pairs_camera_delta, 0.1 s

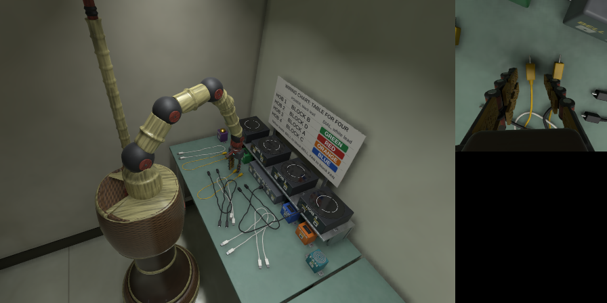R 47 112 1591, -4 73 68, 76 47 -46, 43. Base. Camera 1164, 7 -75 -65

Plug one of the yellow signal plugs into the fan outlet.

position x=-1 y=+14 z=+12 rotation rx=+0.2 ry=+0.1 rz=-0.1 grip=-13 | base forward=+0 left=+0 turn_left=+0.0
